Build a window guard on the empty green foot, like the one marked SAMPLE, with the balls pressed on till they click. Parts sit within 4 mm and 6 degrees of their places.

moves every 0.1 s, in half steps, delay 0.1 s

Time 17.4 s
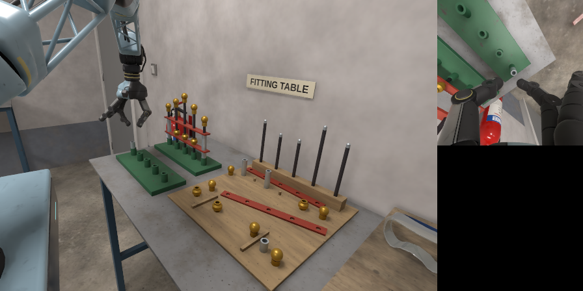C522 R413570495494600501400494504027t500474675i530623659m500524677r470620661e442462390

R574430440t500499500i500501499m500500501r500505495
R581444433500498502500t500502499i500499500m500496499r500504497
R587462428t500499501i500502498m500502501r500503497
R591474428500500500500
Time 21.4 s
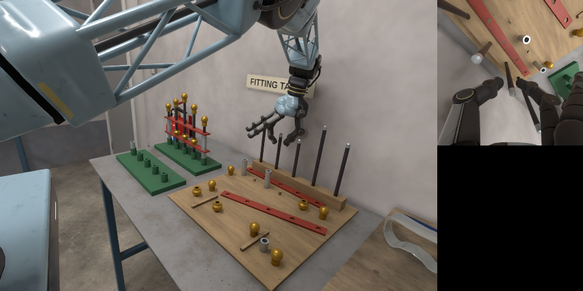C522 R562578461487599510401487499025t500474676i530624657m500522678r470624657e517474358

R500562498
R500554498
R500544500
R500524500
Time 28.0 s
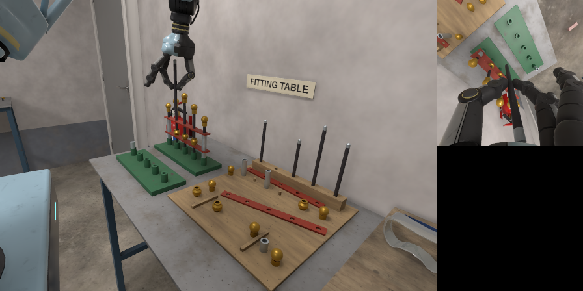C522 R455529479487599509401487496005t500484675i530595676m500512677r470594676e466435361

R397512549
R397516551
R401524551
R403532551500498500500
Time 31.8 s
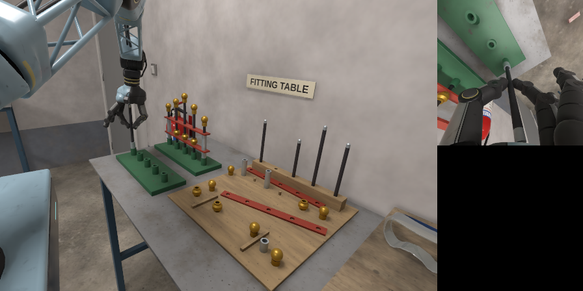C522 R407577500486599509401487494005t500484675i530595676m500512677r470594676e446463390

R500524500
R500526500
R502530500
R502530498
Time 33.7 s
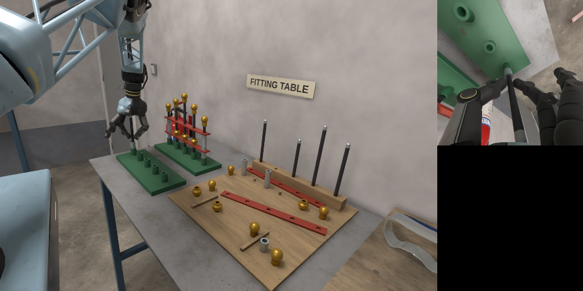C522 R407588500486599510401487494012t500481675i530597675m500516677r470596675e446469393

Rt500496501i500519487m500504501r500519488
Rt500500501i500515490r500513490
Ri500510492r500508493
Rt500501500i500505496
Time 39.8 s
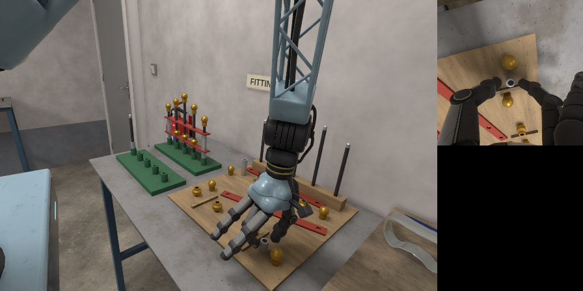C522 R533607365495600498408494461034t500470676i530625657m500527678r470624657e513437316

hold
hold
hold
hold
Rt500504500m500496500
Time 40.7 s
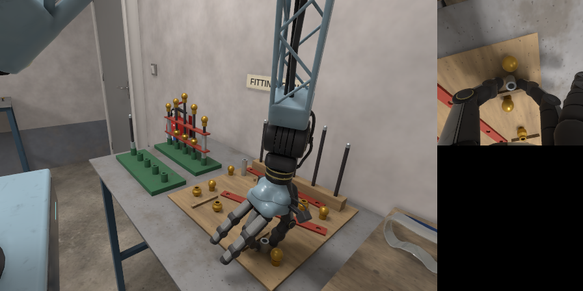C522 R533608365495600498408494461024t500475676i530625657m500523678r470624657e513437316

Rt500505500m500494500
Rt500505500m500494500
Rt500502499m500496498r500500501
Rt500504498i500497503m500492496r500497503
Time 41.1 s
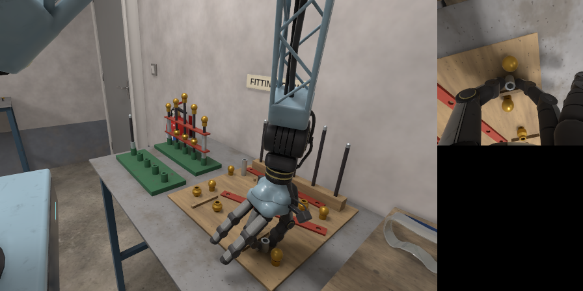C522 R533608365495600498408494461017t500478676i530625657m500518679r470625657e513437316

Rt500507497i500492506m500487495r500493506
Ri500492507m500489496r500493506
Rt500508497i500492506m500488496r500492506
Ri500492506m500489496r500492506
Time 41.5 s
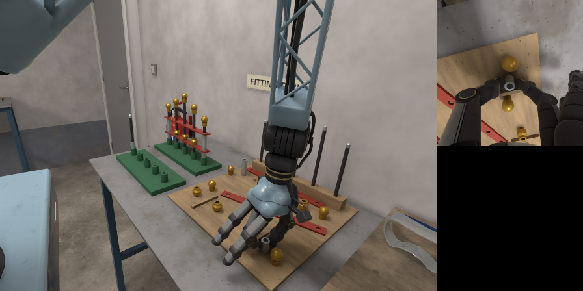C522 R533608365495600498408494461015t500479676i530618663m500517678r470618662e513437316

Ri500492506r500492506
Ri500492505r500492505
R498496500i500493504r500492505
R496478502i500496502r500492505
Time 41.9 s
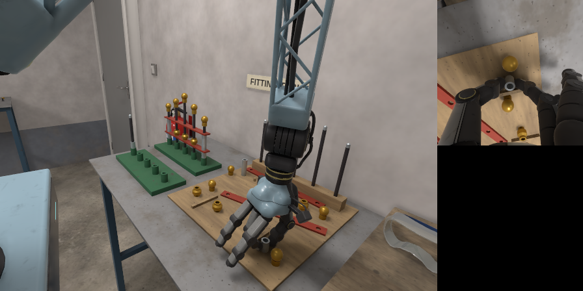C522 R533608365495600498408494461015t500479676i530607671m500517678r470608670e513437316

R493458507i500495503r500492505
R478436522i500494503r500494503
R460428541
R440436561498500500500
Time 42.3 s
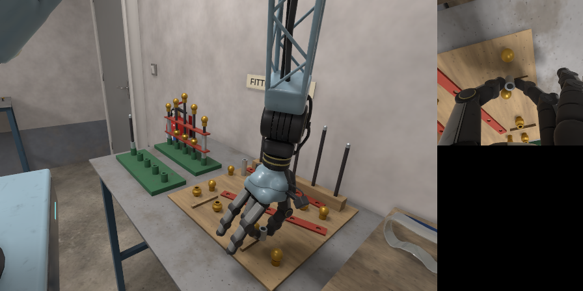C522 R530599368495600498408495461015t500479676i530600674m500517678r470599675e509433314

R429452570i500496501r500497501
R424470577
R422478579i500497501r500497501
R420488581
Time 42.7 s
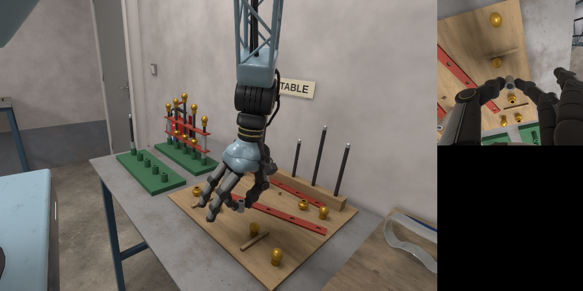C522 R514589384495600497408495461015t500479676i530595676m500517678r470596676e497427321

R420492581
R420498579
R420500579
R420504581e470514560
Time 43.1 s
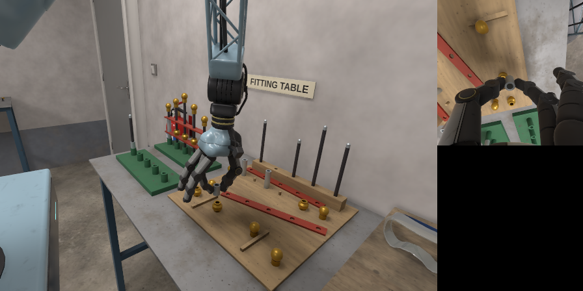C522 R498589400495600497408494461015t500479676i530595676m500517678r470595676e492428332

R420504581e468516560
R420502581e470516560
R420502579e470518560
R420504579e470522560
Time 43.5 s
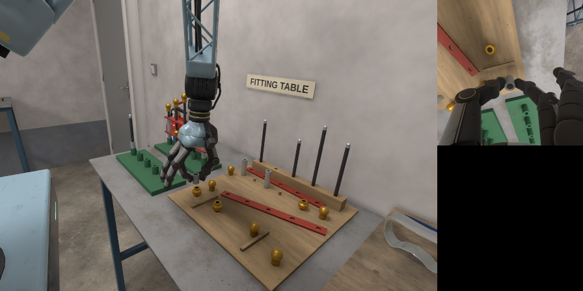C522 R484589415495600497408494461015t500479676i530595676m500517678r470595676e487431342

R418506579e468524560
R420506579e468526560
R422506579e466528558
R424510577500500502500e466532558
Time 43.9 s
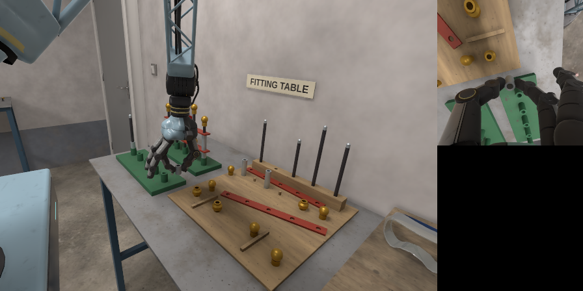C522 R466591433495600497408494461015t500479676i530595676m500517678r470595676e478437357

R429510570
R445514554
R464514536
R484508518
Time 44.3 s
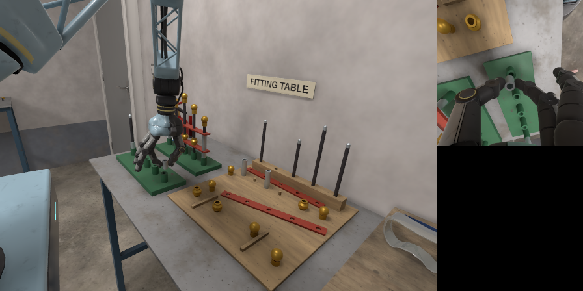C522 R454593444495600496408493461015t500479676i530595676m500517678r470595676e474442365

hold
hold
hold
hold
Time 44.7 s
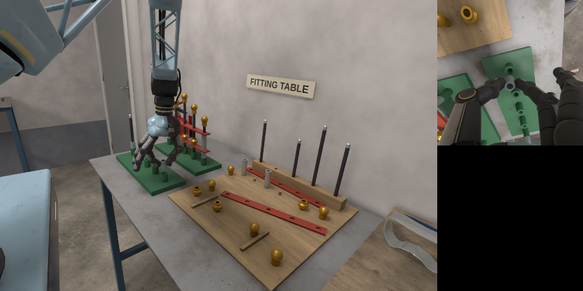C522 R453594445494600497408494461015t500479676i530595676m500517678r470595676e473443367

R503506488
R508510479
R508512479
R507510487
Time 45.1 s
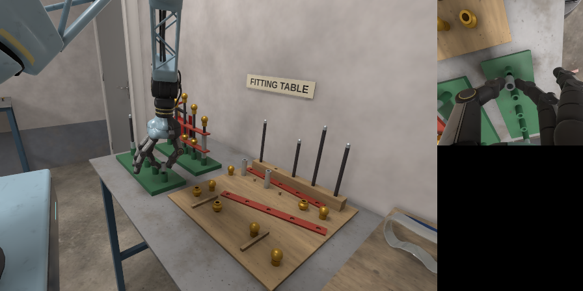C522 R454595443494600497408494461015t500479676i530595676m500517678r470595676e473443366

R501510492
R502508496
R500504498
hold
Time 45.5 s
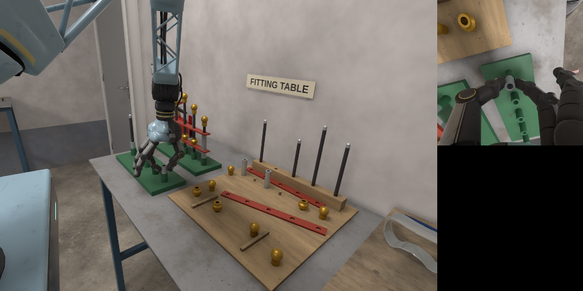C522 R455597442494600497408494461015t500479676i530595676m500517678r470595676e474443366

hold
hold
Rt500504499m500494498
Rt500499500m500499500
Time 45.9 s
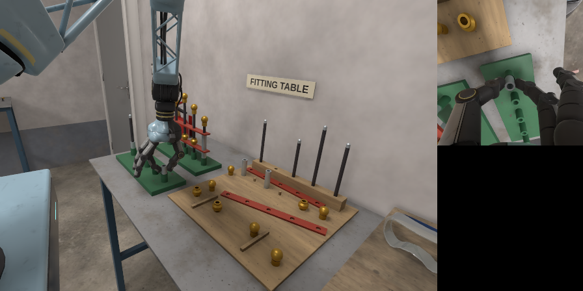C522 R455597441494600497408494461015t500479675i530595676m500517678r470595676e474443366

Rm500501500
Rt500499500
Rt500499500m500501500
Rt500499500
R500500500t500495500i500502499m500505500r500502499
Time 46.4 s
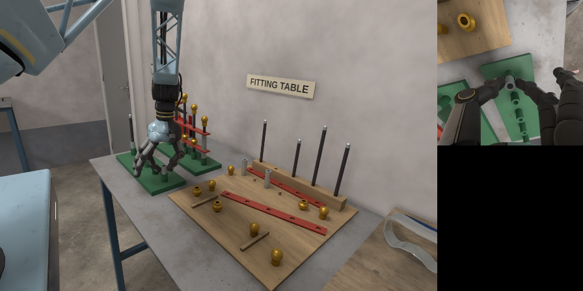C522 R455597442494600497408494461019t500477676i530595676m500519678r470595676e474443366

Rt500492500i500514492m500508500r500515492
Rt500494500i500520489r500517491
Rt500497500i500518489r500516490
Ri500513491r500515489
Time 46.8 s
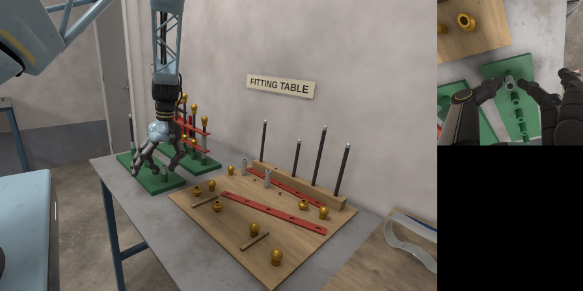C522 R455597442494600497408494461031t500471676i530607670m500526678r470607670e474443367

Ri500511492r500513490
Ri500508494
hold
Ri500501499r500502498
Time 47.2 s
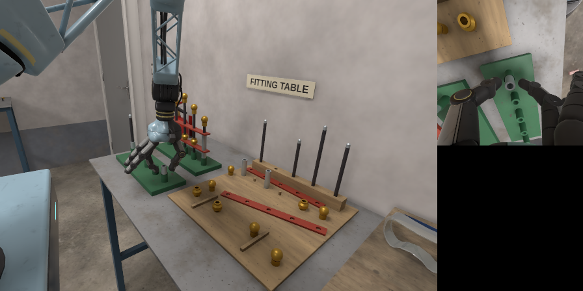C522 R455597442494600497408494461033t500471676i530623658m500527678r470623658e474443367

hold
Ri500502498
R500496500t500502500m500497500
R504478500i500502498m500497499
R510456499500502500500t500505499i500500499m500492498r500497503
R530432499500504500500t500502500i500502498m500499500r500501500
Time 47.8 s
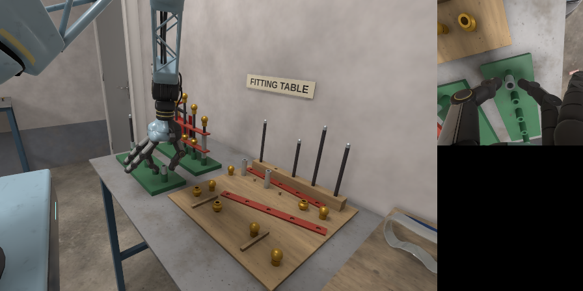C522 R455595442494600497408494461029t500472676i530622659m500525678r470624657e474441364

R553418502500508500500t500502499m500496499r500500501
R577420502500510502500t500500501m500502501r500501499
R589430503500512502500i500505496
R601444503498514502500r500502498
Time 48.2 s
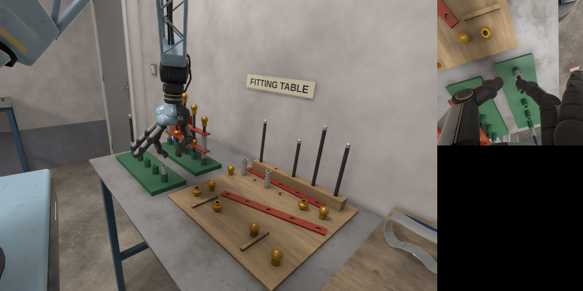C522 R464581442494600498406494466024t500474675i530621660m500522677r470624658e477436357

R605452505498516502500i500503497
R609462504500516502500
R611466504500516502500
R611470502500516500500
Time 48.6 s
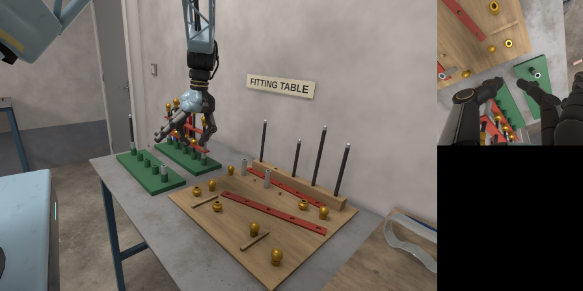C522 R487570443492600498403492477027t500474676i530624657m500524678r470623659e486435349

R613472504498516500500
R613476502500516500500
R615476504500518502500
R613478504500516502500
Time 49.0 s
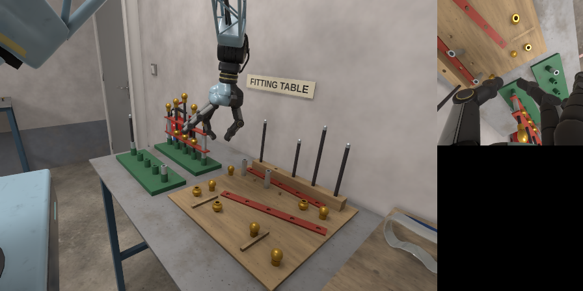C522 R507565443491600499401491487027t500474676i530625657m500524678r470623658e492437347

R613476504500516502500
R611478504500516500500e530528503
R613478502500518500500e531530507
R613480504500516500500
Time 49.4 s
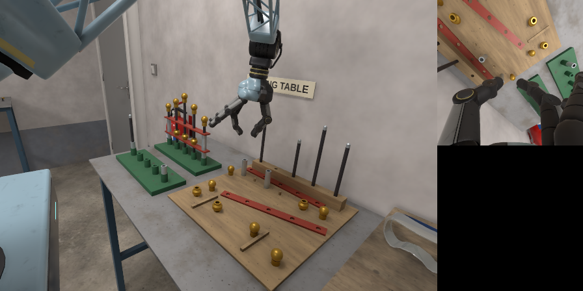C522 R533559444489599500401489500027t500474676i530625657m500524678r470623658e501445347

R615484504500516500500
R617488503500516500500
R613490504502518500500
R609500504502516500500
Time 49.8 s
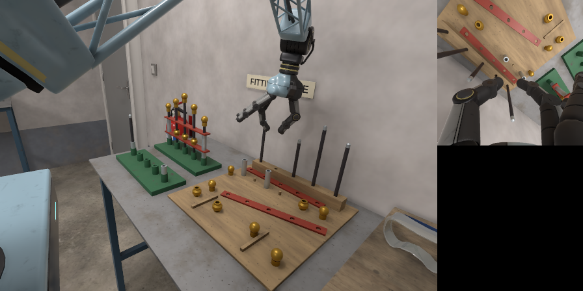C522 R556556445488599501401488511027t500474676i530625657m500524678r470623658e510455349

R601510501500516500500
R575524502500510500500
R542530501500506500500
R516520500
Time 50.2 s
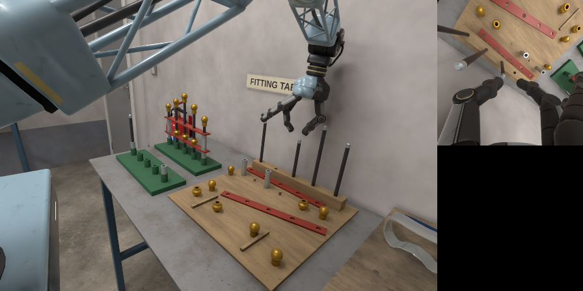C522 R573558446487599502403487520027t500474676i530625657m500524678r470623658e516465352

hold
R500500500
hold
hold
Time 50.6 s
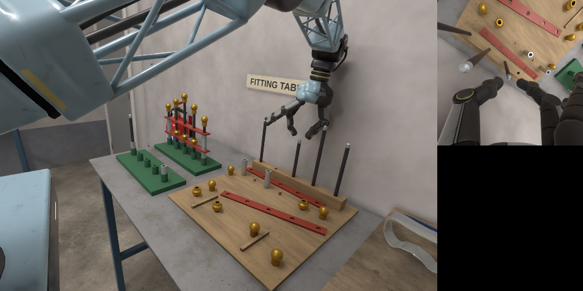C522 R575561446487599502403487521027t500474676i530625657m500524678r470623658e517468353

hold
R500518500t500501500m500499500
R500538500
R500560498
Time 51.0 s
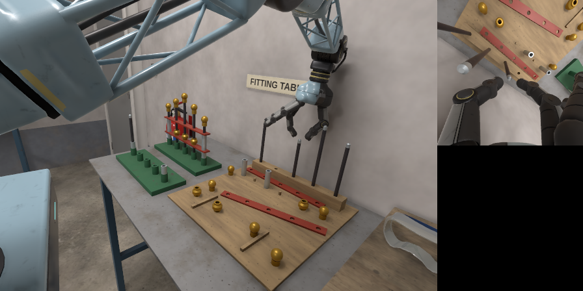C522 R575564446487599502403487521026t500474676i530625657m500523678r470623658e518469353

R500566498502502500500
R498568498
R500566500
R500564502
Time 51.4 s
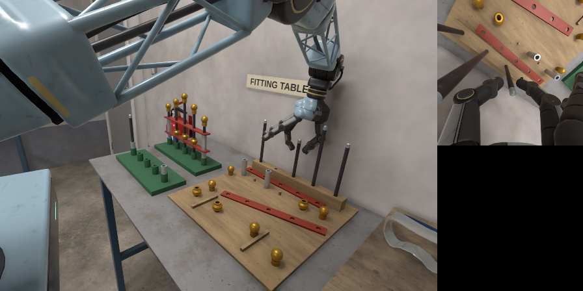C522 R575576445487599503403487522025t500475676i530625657m500523678r470623658e519472353

R500564500
R500554500
R498542498
R498524500
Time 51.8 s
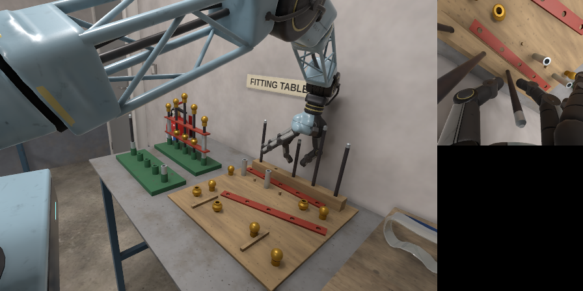C522 R575588445487599503403487521025t500475676i530625657m500523678r470623658e521478355

hold
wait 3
Rt500505500m500496500r500502498
Rt500506500m500495500
Rt500506500m500495500
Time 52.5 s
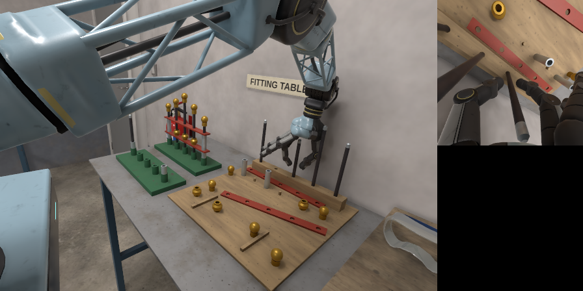C522 R575590446488599503403487521021t500477676i530625657m500521678r470623659e522479355

Rt500506500m500495500r500502498
Rt500506500m500495500
Rt500506500m500495500
Rt500502499m500498499
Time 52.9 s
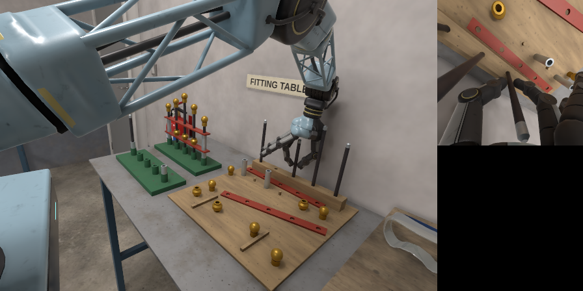C522 R575590446488599503403487521010t500483676i530625657m500516678r470622659e522479355

Rt500511495i500497503m500483492r500501499
Rt500520489i500493506m500469483r500497502
Rt500527485i500493506m500460476r500494505
Ri500492506r500493506
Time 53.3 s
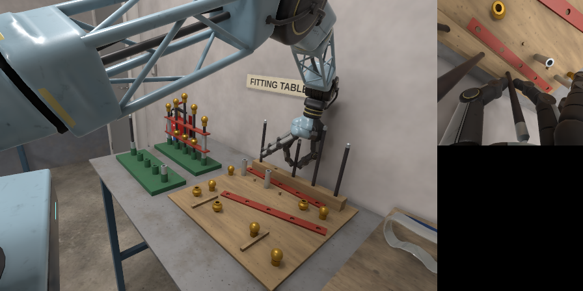C522 R575590446488599503403487521005t500485675i530620661m500514677r470617663e522479355

Ri500492506r500495504
Rt500525487i500492506r500495503
Ri500492505r500496503
Ri500492505
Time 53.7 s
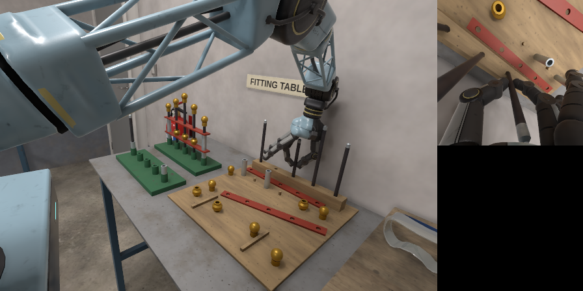C522 R575590446488599503403487521005t500486675i530612667m500514677r470611668e522479355

Ri500492505r500501499
Ri500492505
R500494500
R500476500
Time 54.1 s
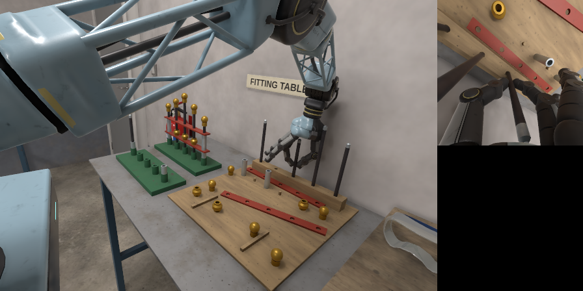C522 R575590446488599503403487521005t500486675i530602673m500514677r470605672e522479355

R500452500
R500422498
R494404497
R462414486500506500500
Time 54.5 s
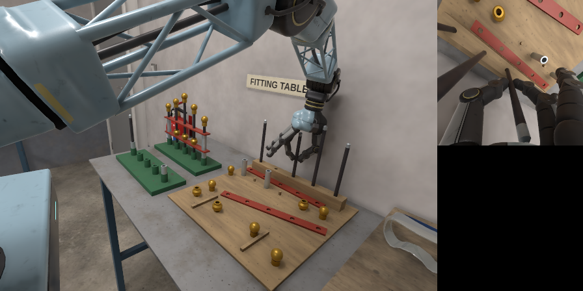C522 R575582446488599503403487521005t500486675i530599675m500514677r470603673e521475354

R425440476500514500500
R398468467498520500500
R390482466498522500500
R388492466498522502500
